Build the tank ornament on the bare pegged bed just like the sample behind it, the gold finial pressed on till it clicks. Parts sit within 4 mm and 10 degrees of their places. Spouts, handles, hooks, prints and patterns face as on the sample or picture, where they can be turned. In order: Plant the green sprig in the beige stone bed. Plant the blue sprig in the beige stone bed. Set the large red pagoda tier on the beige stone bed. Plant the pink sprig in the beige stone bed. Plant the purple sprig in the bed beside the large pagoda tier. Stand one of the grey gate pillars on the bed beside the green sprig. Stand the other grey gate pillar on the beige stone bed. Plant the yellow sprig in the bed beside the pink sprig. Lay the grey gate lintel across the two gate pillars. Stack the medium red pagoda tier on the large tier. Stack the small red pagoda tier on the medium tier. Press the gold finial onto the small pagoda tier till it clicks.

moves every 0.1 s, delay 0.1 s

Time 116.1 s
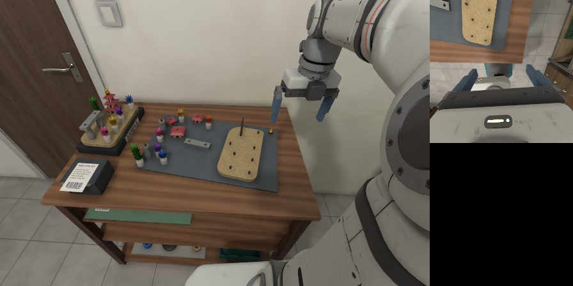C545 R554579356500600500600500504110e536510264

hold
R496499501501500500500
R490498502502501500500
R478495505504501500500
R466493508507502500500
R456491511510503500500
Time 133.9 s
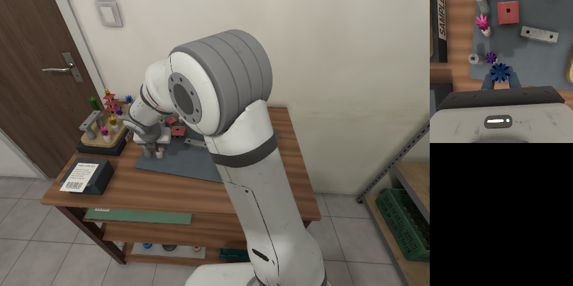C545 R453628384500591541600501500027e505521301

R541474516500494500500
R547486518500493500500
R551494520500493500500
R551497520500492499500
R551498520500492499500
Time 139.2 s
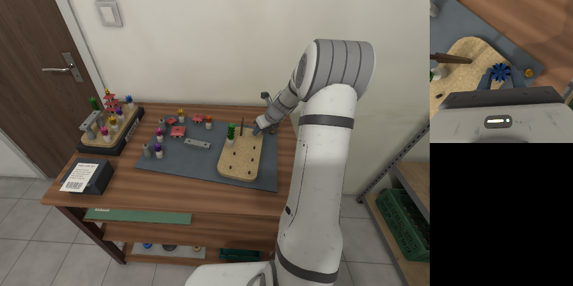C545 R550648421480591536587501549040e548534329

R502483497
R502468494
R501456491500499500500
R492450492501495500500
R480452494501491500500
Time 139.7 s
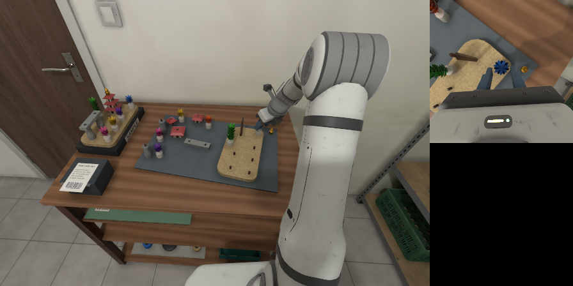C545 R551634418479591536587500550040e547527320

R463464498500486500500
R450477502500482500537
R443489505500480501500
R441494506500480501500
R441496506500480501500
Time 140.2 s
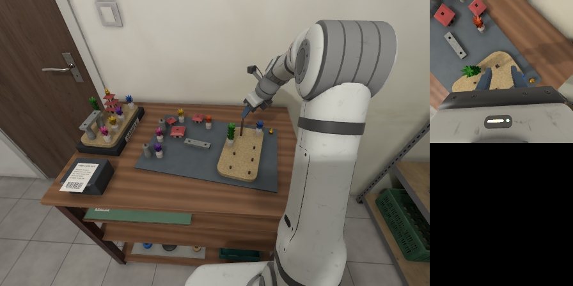C545 R529620418470591529570500572052e539525318

R441496506500480501500
R442496506501480501500
R442497505501480501500
R442497505500480501500
R442497506500480501500
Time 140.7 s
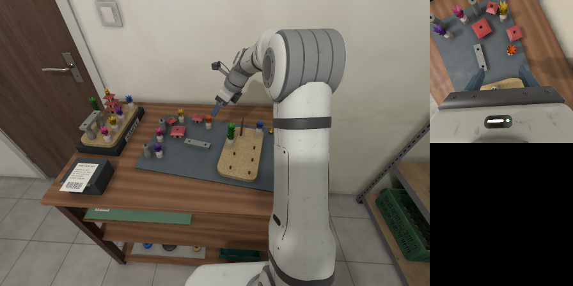C545 R498618422461590517540500592077e529531326

R442500506501480501500
R443505505501481501500
R449517504500484501500
R456530504500487501500
R467542503500492501500
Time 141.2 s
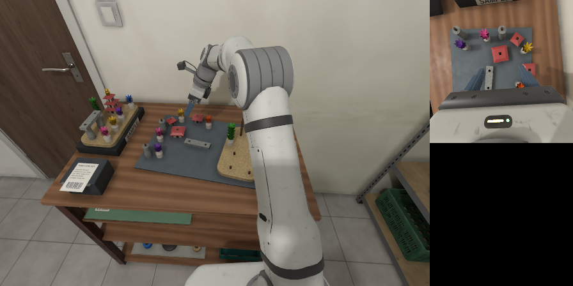C545 R470622424457590504509500600077e517543337

R477548501
R487543500
R492531500
R497516500
R499507500
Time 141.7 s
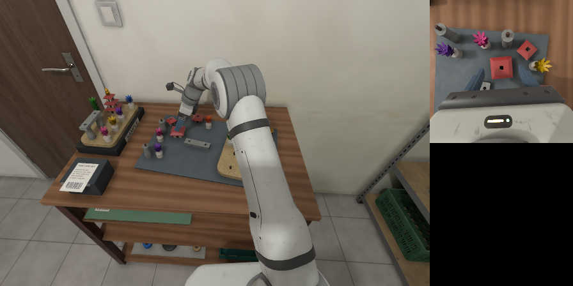C545 R461642425456590502504500600077e512551342

hold
hold
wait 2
R499507500
R497515499
R496520499
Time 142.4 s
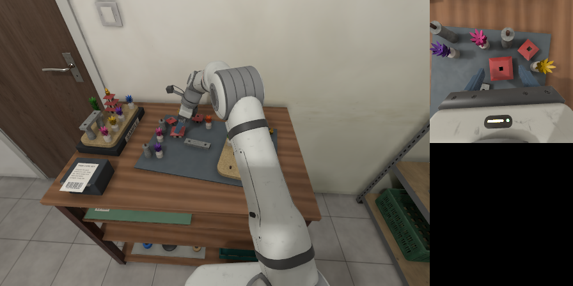C545 R461645425456590502504500600077e511553343

R496519500
R497513500
R498506500
hold
hold
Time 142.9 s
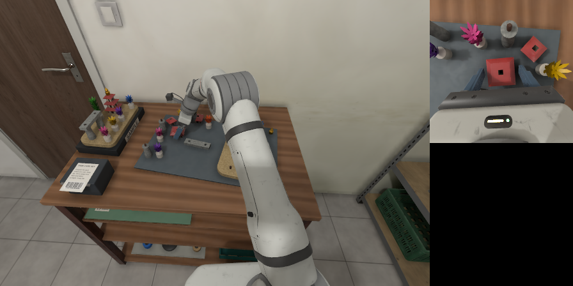C545 R459651425456590502504500600077e510555345

R500500500500500500460
R500500499500500500460
R500500499500500500460
R500500500500500500460
R500500500500500500460
R500500500500500500490
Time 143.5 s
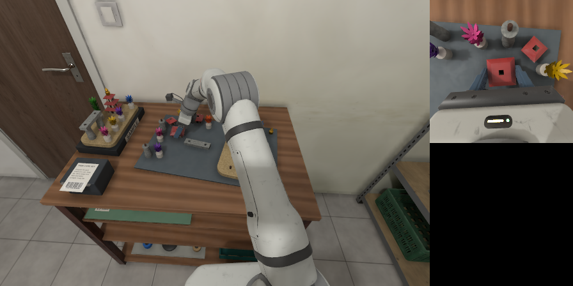C545 R459652425456590502504500600060e510555345

R500500500500500500490
R500500500500500500490
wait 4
R501493500
R502484499
R505471499
R511462498500501500500
R522457498500502500500
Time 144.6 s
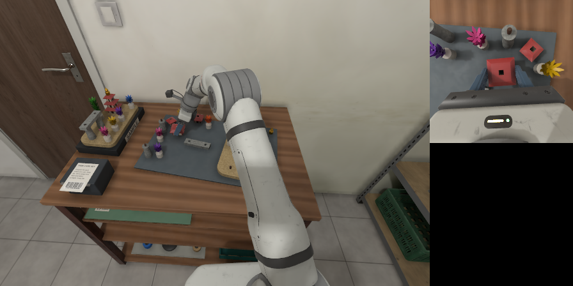C545 R460644425456590502504500600060e512550342

R533460497500503500500
R543468496500504500500
R549475495500505500500
R552480495500505500500
R552481495500505500500
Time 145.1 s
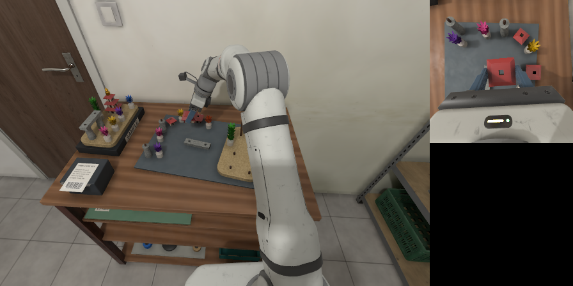C545 R480627423456590505511499599060e523538334

R552482495500505500500
R552482495499505500500
R552482495499505500500
R552482495500505499500
R552482495500505499500
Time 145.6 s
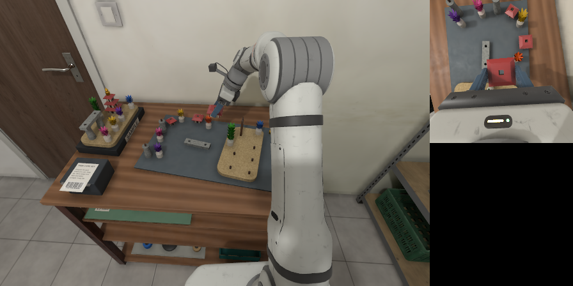C545 R507618420456589509520500598060e535531327

R551485494500505500500
R544496496500504500500
R534508497500503500500
R519516498
R508518499
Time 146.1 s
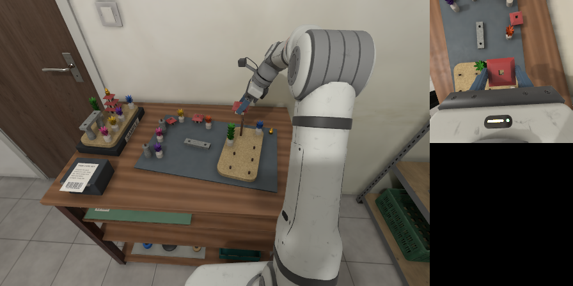C545 R529615418457589512527500596060e543529324

R502512500
R500506500
hold
hold
hold
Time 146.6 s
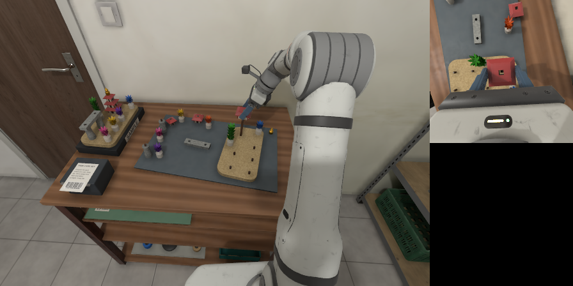C545 R530620418457590512527500596060e544530325

hold
R500501500
R500504500500501500500
R500507500
R500508500
R500509500
R500509500
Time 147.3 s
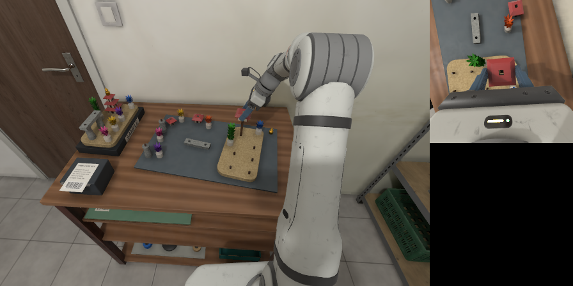C545 R530623418457590513528500596060e544531326

R500510499
R500512499
R500515500
R500518500
R500520500
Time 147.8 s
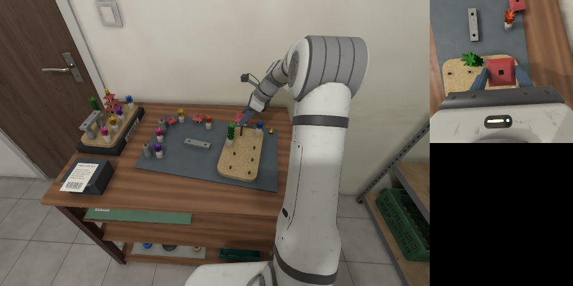C545 R530630418457590512528500596060e544533329

R500521500
R500521500
R500520500
R500519499
R500519500
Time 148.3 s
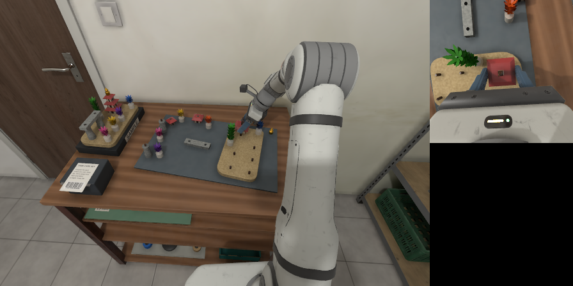C545 R530640418457590512528500596060e544537333

R501516500
R501511500
R500506499
R500503500
hold
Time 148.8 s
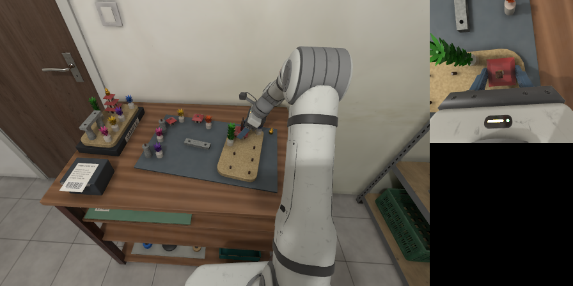C545 R530647418457590513528500596060e545539335

R500500500
hold
hold
R500500500500500500514
hold
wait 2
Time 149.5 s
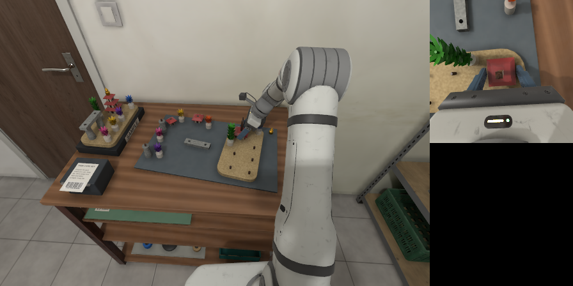C545 R530647418458590512528500596074e545539335

R501496499
R502489499
R505476498
R508462497
R509452497
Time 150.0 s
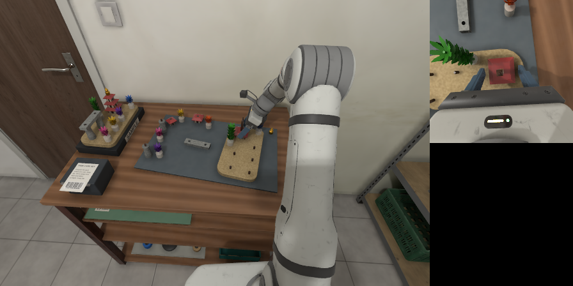C545 R531640417458590513528500596074e545535331

R507447496
R494452496500501500500
R476463496499503499500
R459479497499504499469
R449495497500504500500
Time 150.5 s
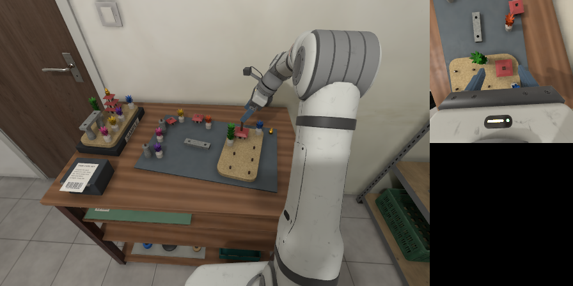C545 R527618416459590513530500595074e541527322

R446506497500504500500
R445510497500504500500
R444510498500504499500
R445511497500505499500
R445510497500505500500
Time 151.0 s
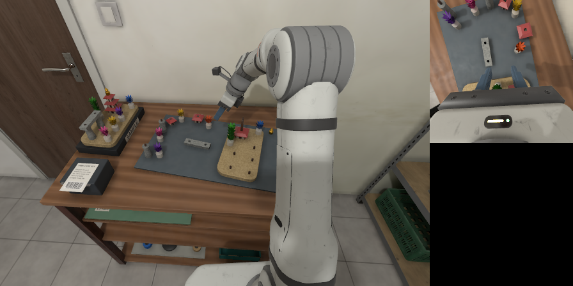C545 R499621415461591516537500593043e529527321

R445510497500505500500
R445510498500504500500
R444510498500504500500
R445510498500504500500
R445510497500504500500
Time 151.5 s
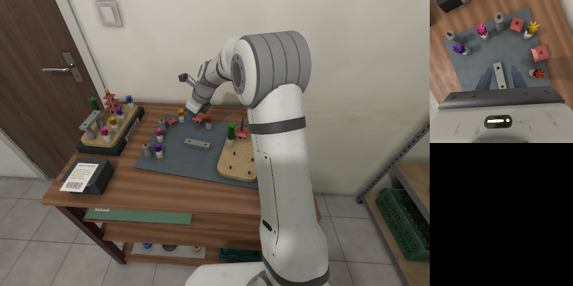C545 R471626414463591519545500589043e516531323

R446511498500504500500
R450513499500504500500
R460516500500503500500
R476519500500502500500
R489516501
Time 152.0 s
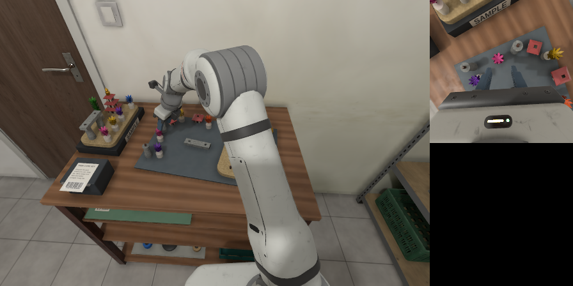C545 R446634413465591521551500586043e504538327

R497509501
hold
hold
hold
R500500500
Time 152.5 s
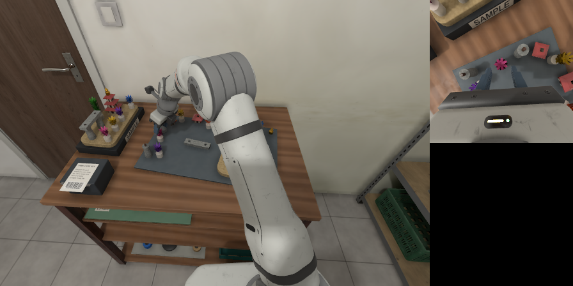C545 R445637414465591521551500586043e503539328

hold
R499504500
R498510501
R496520502
R495529503
R494532503
R495527503
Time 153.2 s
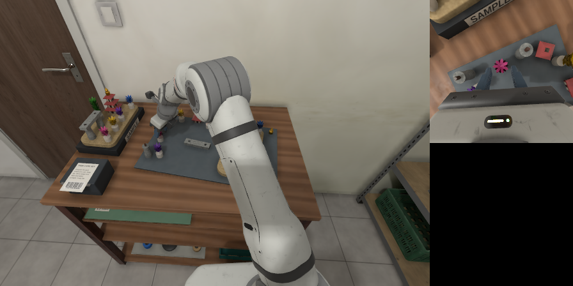C545 R443646414465591521551500586043e500545332

R497518502
R498509501
R499503500
hold
R501500500500500500460
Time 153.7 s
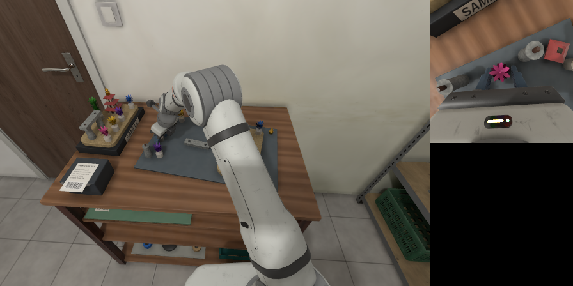C545 R442653415465591521551500586043e499547334

R500500500500500500460
R500500500500500500460
R500500500500500500460
hold
hold
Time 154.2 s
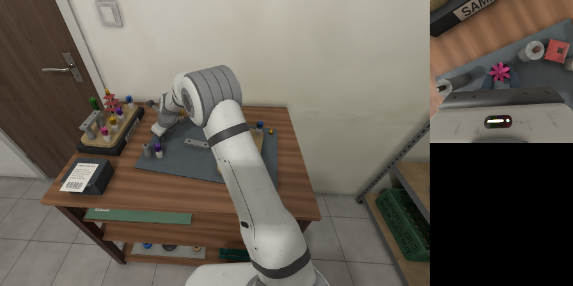C545 R442653415465591521551500586027e499548334

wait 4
R501493499
R505487497
R518484490
R532486483
R543489477
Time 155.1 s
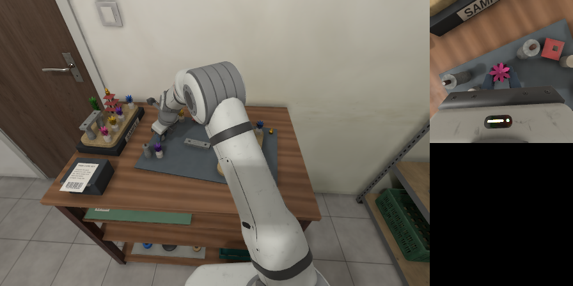C545 R447649413465591521551500586027e503541330

R548491474
R551493472
R552494472
R551494472
R551494473
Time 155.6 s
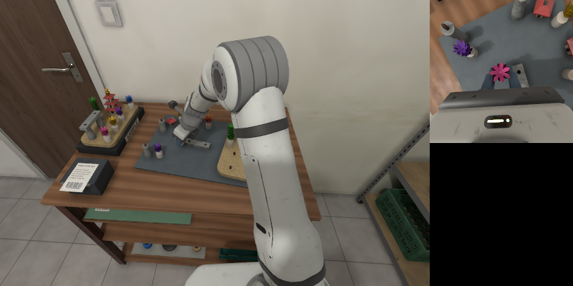C545 R471645399464591522551500586027e517528319

R551494473
R551494473
R551494472
R551494472
R551495473
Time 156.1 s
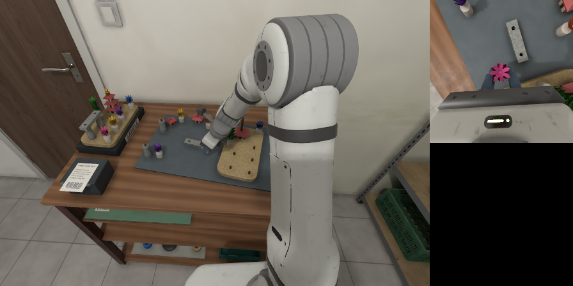C545 R497641385464591522551500586027e530519307

R550495473
R551494473
R550494473
R548497475
R543502478
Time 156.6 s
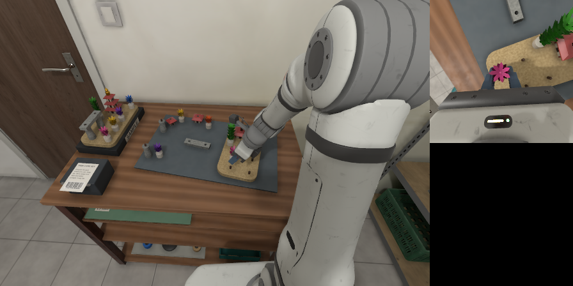C545 R523638371464591522551499586027e539515296

R529510485
R515515493
R504513499
R501506500
hold
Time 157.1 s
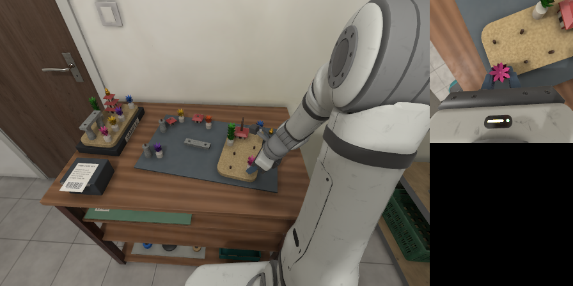C545 R533643366465591521551500586027e543515297

R500500500
hold
hold
R500502500
R500505501
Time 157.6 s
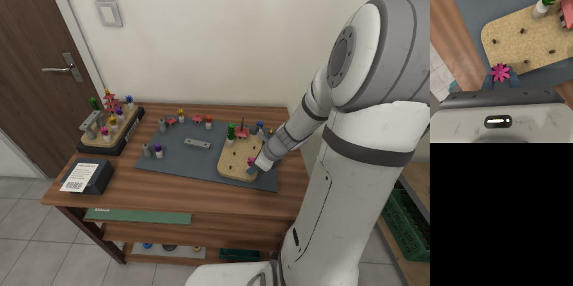C545 R533643366465591521551500586027e543515298

R500507501
R500507500
R500508499
R500508499
R500511500
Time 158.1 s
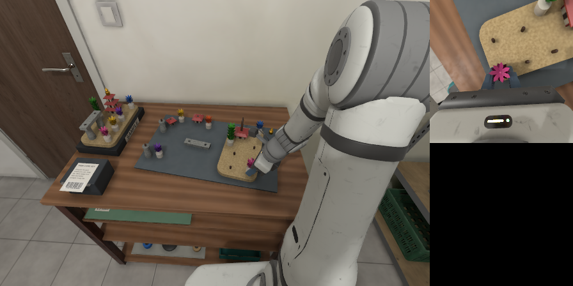C545 R533646366464591522551499586027e543516301

R500512500
R500512500
hold
hold
hold
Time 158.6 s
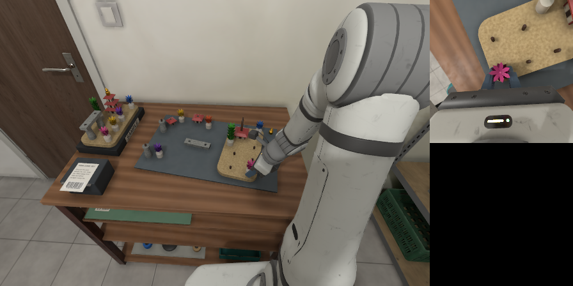C545 R533648366464591522551499586027e544517303

R500504500
R500502500
R500500500
R500500500499500499513
hold
hold
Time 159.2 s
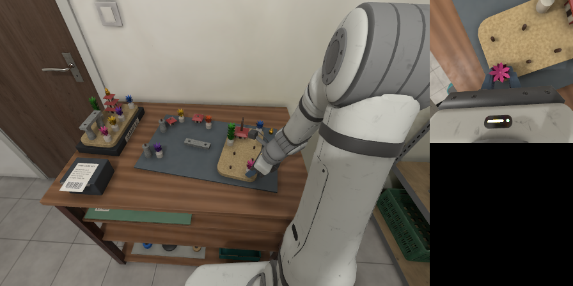C545 R533648366465591521551500586028e543517302

hold
R500498499
R502492499
R503483498
R505468497
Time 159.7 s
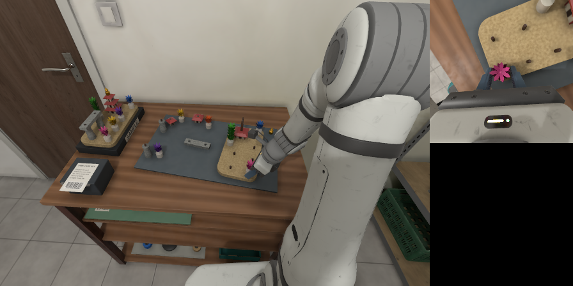C545 R534646366465591521551500586040e543516299

R505456496
R495451498500499500500
R481455503500498500500
R464472509500496500500
R453489514500495500503
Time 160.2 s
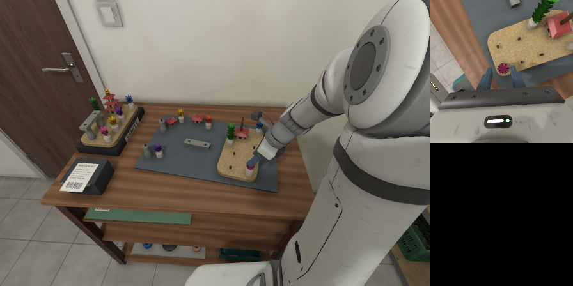C545 R530625366465591521549499587040e539511283

R446502517500495501500
R444507518500496501500
R444508517500495501500
R445508517500495500500
R445508517500495501500
